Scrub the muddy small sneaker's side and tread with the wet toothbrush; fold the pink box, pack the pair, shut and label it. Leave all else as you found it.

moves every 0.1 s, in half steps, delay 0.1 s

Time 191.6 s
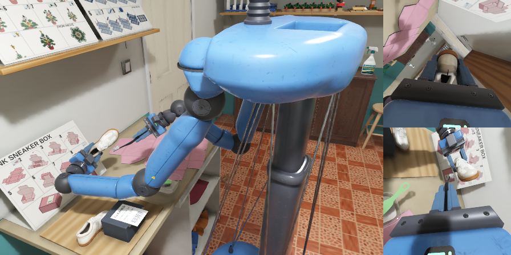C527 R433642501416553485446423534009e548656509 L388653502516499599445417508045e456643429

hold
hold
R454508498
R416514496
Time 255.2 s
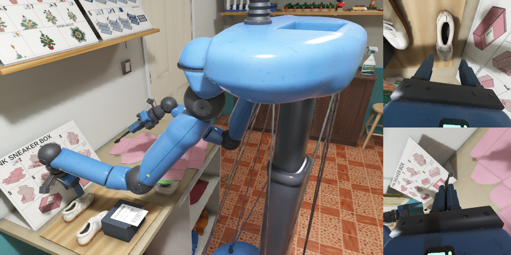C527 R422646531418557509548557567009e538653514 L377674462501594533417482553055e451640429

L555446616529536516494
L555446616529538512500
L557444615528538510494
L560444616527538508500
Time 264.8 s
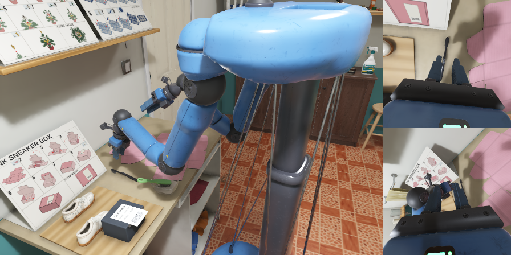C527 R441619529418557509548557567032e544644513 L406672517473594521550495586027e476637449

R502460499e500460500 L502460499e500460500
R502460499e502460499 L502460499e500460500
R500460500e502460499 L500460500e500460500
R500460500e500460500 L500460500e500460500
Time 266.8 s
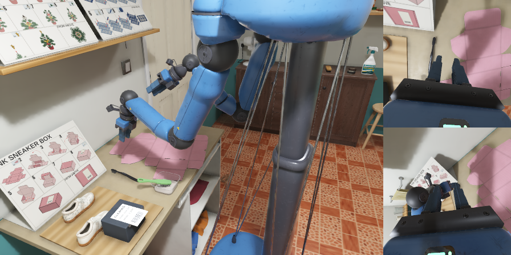C527 R448603544418557506545557569032e552626530 L414656531472594520547495588027e485619464

B508441515
B508438516
B508437516
B509437516
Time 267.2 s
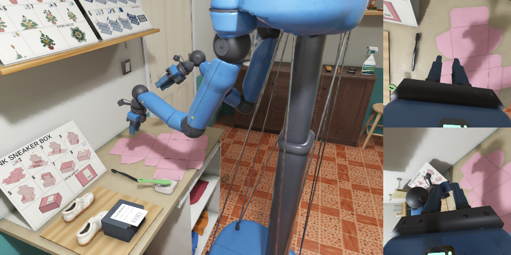C527 R456603563418557502542557571032e560626553 L422656548472594519543495590027e497619484

B508438515
B507441515
B507445514
B507450512
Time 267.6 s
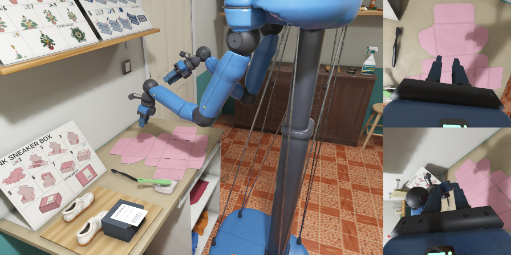C527 R463604584418557498538557573032e568626579 L430656567471594517538495592027e508619507

B505457511
B504464509
B504472507
B503480505
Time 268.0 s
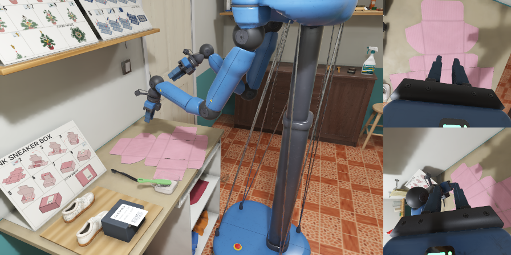C527 R468604598418557496536557574032e573626597 L435656580470594516535495593027e515619523

R498498494 B501489503
hold
hold
hold
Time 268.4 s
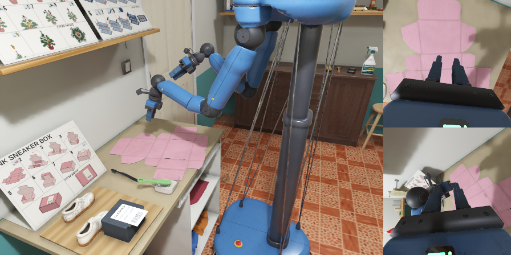C527 R468603601418557495535557574032e574626602 L436656583470594516535495594027e517619528

hold
hold
hold
R515532511494508492497 L523510477505482496497
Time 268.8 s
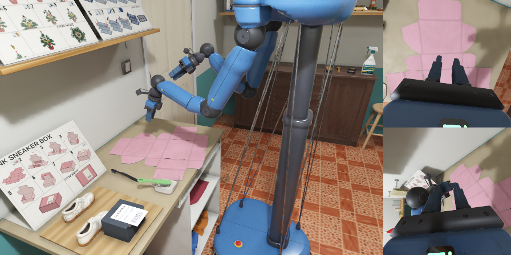C527 R468603600418557495536557574032e573626602 L436656582470594516535495594027e517619527

R531566517487516479492 L546524450510464494500
R544594523481522471500 L567536428513450490500
R553612528479528465487 L581540414515438485500
R559620532478534464500 L586544410514432481491
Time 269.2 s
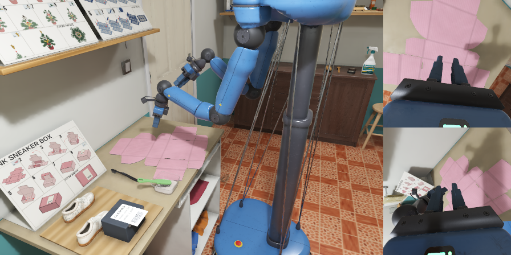C527 R476620605429570498554557562019e580627603 L447662570471595515504486599024e526624520

R559622532478536464495 L586546410511430480486
R557622532479536461500 L586548412509428479500
R557620532483538459496 L586546412506428478500
R559620532485540459500 L584544410503426477500
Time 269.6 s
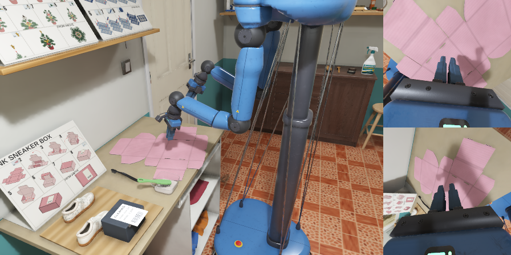C527 R489647612452588502583545533009e589628603 L466672550479597510450481584010e545628507

R559618532485540459500 L584544410501424478496
R561618531487542458500 L584544415500424478500
R560612529488542457492 L580540421497426477495
R549588523493534464500 L562530437497440482500
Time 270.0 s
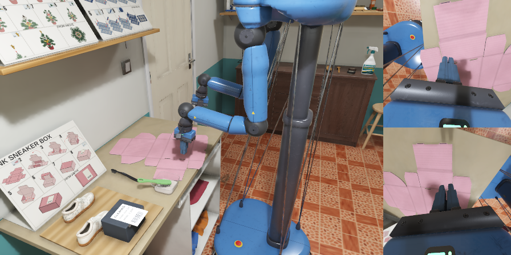C527 R502674619483599502599517500002e590628603 L485682530493600503409492542000e562627499

R533562517495524474500 L542522456497456488500
R517532510498512486500 L521512478497476493500
R503508503500504496500
L500500500500500500500
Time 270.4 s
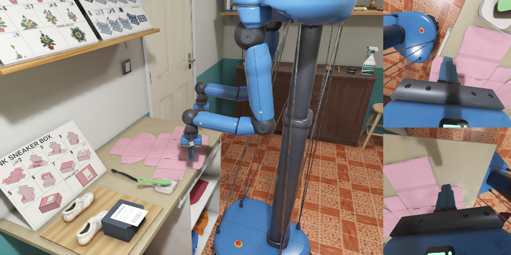C527 R508686622500600500599500484000e586628604 L493686522500600500401500515000e569626498

hold
hold
R503552497 L501552497500502500500
R506598493498498501500 L504598494
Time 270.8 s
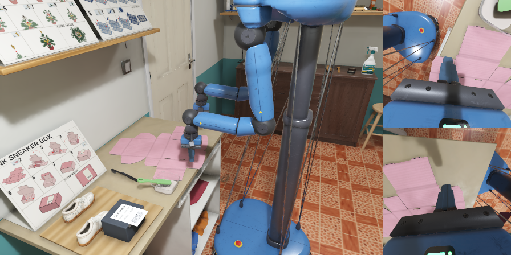C527 R508687622500600500599500484000e586628604 L493687522500600500401500515000e569626498

R506582493 L504582498
R500544496 L502542504
R500518496 L502516504
hold
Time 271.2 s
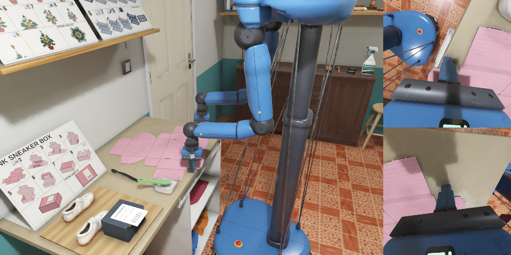C527 R509702621500600500599500485000e586628604 L493702522500600500401500516000e568626498

hold
R500504494 L502504504
R501502491 L503502507
R499502487 L503502512
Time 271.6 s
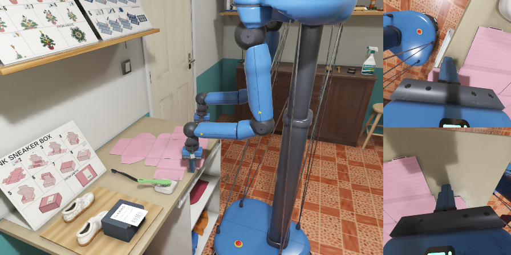C527 R509702620500600500599500485000e586628604 L494702522500600500401500516000e568626498

R498502486 L503502512
R498502486 L503502512
R500502489 L502502510
R500502489
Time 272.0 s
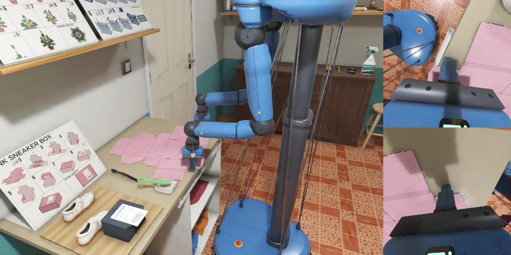C527 R509702619500600501599500485000e586628604 L494702524500600499401500516000e567626498

hold
hold
R507502495497502499500 L499502513504504498500
R516504502497506499500 L498502516504506498500
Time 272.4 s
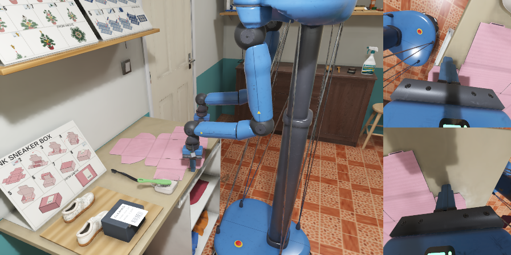C527 R509702619500600501599500485000e586628604 L494702524500600498401500516000e567626497

R527504508496508500500 L496502526504510500500
R536504513496510500500 L494502533504512500500
R539504516498512501500 L493502540503514501500
R542502517498514501500 L494502542502514499500
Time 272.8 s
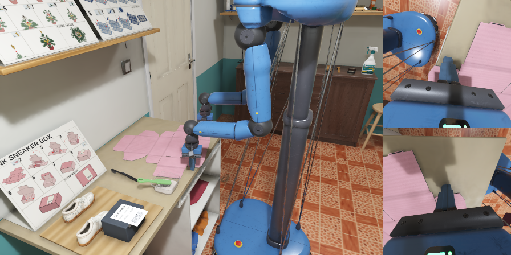C527 R515702621499600501597501478000e590628603 L493702528500600499403500523000e565627497

R544504516497516499500 L494502542504514498500
R541504515499516498500 L494502542504516498500
R538502512499514498500 L495502539504516498500
R532504510497512499500 L494504537504512500500
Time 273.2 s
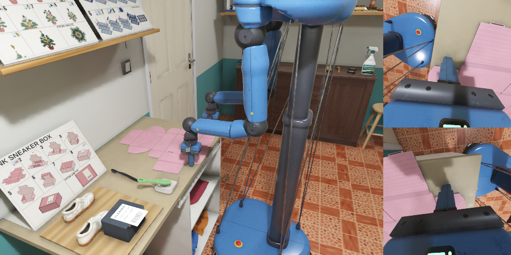C527 R524702625499600501594501466000e598628601 L492702535500600498406501534000e561627498

R525504509497508499500 L494502533504510500500
R519502505497506499500 L498502527504508498500
L500502522
R502502495 L503502516
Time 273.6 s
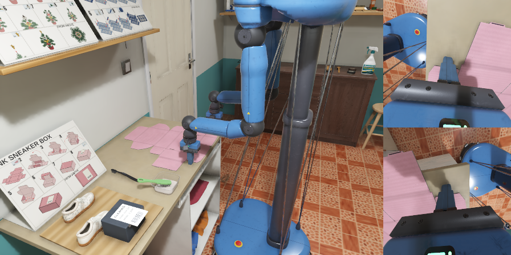C527 R529702628500600500592500460000e602628599 L491702540500600499408500540000e558628499

hold
hold
R495502489 L504502514
R495502487 L504500514
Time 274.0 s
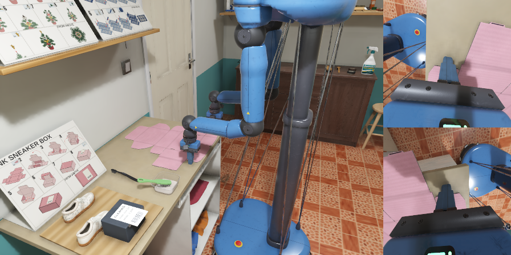C527 R529702628500600501592500460000e602628599 L491702540499600498408500540000e558628499

R495500487496498502500 L504500516
R495498487 L504498516
R495496487 L504496516
L504494514
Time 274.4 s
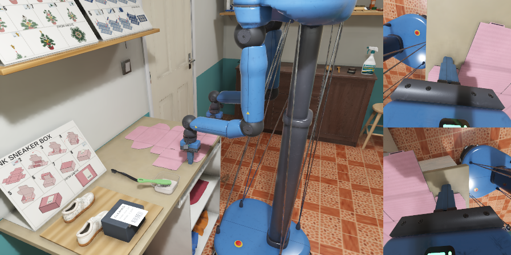C527 R529702628501600502592500461000e602628599 L491702540499600497408500540000e558628499

R494496485 L504494514
R494494485 L504494516
L504494516
R495496487
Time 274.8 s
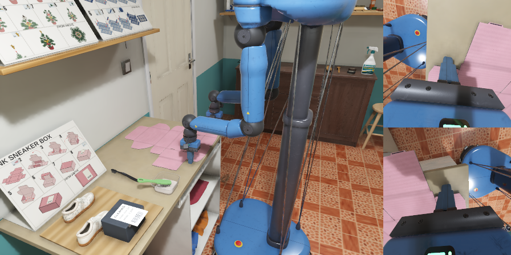C527 R529701628501600503592500461000e602628599 L491701540499600497408500540000e558628499

L504496516
R492496486 L504494516
R492496486
R494496485 L504496516
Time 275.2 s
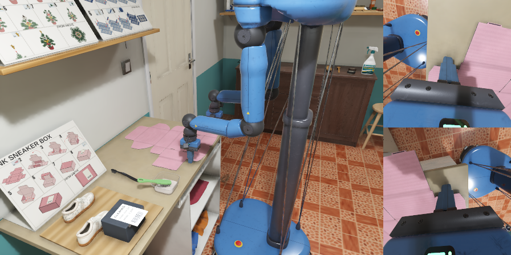C527 R529700628501600503592500461000e602628599 L491700540499600497408500540000e558628499

R494496485 L504496516
L504496516
R494496485 L504494514
R494494485 L504494514
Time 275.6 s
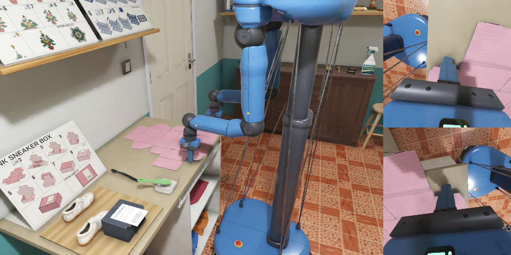C527 R529699628501600503592500461000e602628599 L491699540499600497408500540000e558628499

L501496508504500498500
hold
L500500500
hold
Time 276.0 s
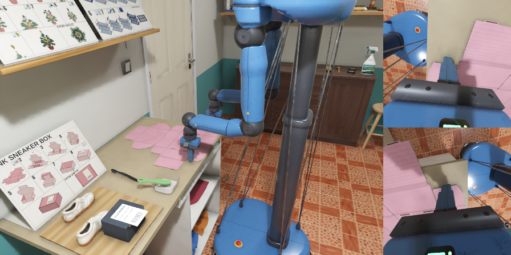C527 R528699626500600500592500461000e602628599 L492699542500600500408500540000e558628499

R502500504 L499500498
R507502517 L493502483
R512506528 L488506471
R508516518 L491514480
